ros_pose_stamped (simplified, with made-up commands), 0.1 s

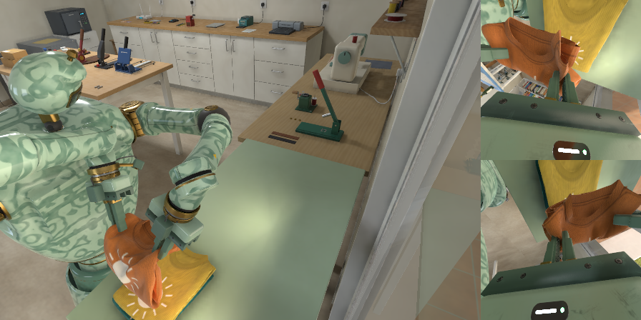R 344 -52 983, 36 -31 -88, 93 13 34, 7. L 485 -57 987, -34 -33 -88, 94 -12 -32, 8. Base. Camera 837 -269 1492, -43 68 -59, 86 51 -4
right_pose: {position: {x: 0.3435, y: -0.0521, z: 0.9833}, orientation: {x: 0.660, y: 0.710, z: 0.010, w: 0.245}}
right_gripper: {position: 0.0070}
left_pose: {position: {x: 0.4849, y: -0.0569, z: 0.9875}, orientation: {x: 0.707, y: 0.663, z: -0.247, w: 0.003}}
left_gripper: {position: 0.0077}
base: {forward: 0.0000, left: 0.0000, turn_left: 0.000}

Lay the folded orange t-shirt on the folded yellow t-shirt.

right_pose: {position: {x: 0.3514, y: -0.0656, z: 0.9807}, orientation: {x: 0.660, y: 0.710, z: 0.010, w: 0.246}}
right_gripper: {position: 0.0078}
left_pose: {position: {x: 0.4929, y: -0.0701, z: 0.9847}, orientation: {x: 0.705, y: 0.663, z: -0.251, w: 0.001}}
left_gripper: {position: 0.0071}
base: {forward: 0.0000, left: -0.0002, turn_left: 0.000}
